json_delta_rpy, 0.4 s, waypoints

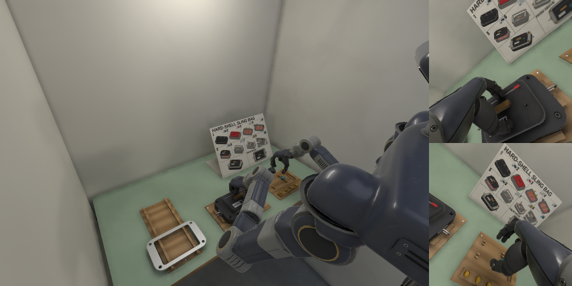R 511 -257 939, 0 0 -100, 100 -1 0, 46, tips 15 16 124, 24 77 126, 6 78 126, -10 41 66, -21 39 59. L 518 0 886, 2 2 -100, -100 -3 -2, 54, tips 15 -8 123, 24 -77 125, 6 -77 126, -10 -40 62, -22 -39 57. Base. Camera 4 522 1623, 69 -49 -53, -57 -82 3

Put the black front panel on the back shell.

{"right": {"position": {"x": 0.0, "y": 0.0, "z": 0.1}, "grip": 0.47, "thumb": {"thumb_x": 0.1, "thumb_y": 0.0, "thumb_z": 0.0}, "index": {"index_x": 0.0, "index_y": 0.1, "index_z": 0.0}, "middle": {"middle_x": 0.0, "middle_y": 0.1, "middle_z": 0.0}, "ring": {"ring_x": 0.0, "ring_y": 0.0, "ring_z": -0.4}, "little": {"little_x": 0.3, "little_y": -0.1, "little_z": -0.1}}, "left": {"position": {"x": 0.0, "y": 0.3, "z": 1.4}, "rotation": {"roll": -0.3, "pitch": 0.0, "yaw": 0.3}, "grip": 0.49, "thumb": {"thumb_x": -0.1, "thumb_y": -8.7, "thumb_z": 0.8}, "index": {"index_x": 0.0, "index_y": -0.2, "index_z": 0.0}, "middle": {"middle_x": -0.1, "middle_y": 0.2, "middle_z": 0.0}, "ring": {"ring_x": 0.0, "ring_y": -0.1, "ring_z": 2.7}, "little": {"little_x": 0.9, "little_y": 0.0, "little_z": 2.9}}, "base": {"forward": -0.6, "left": 0.0, "turn_left": 0.0}}
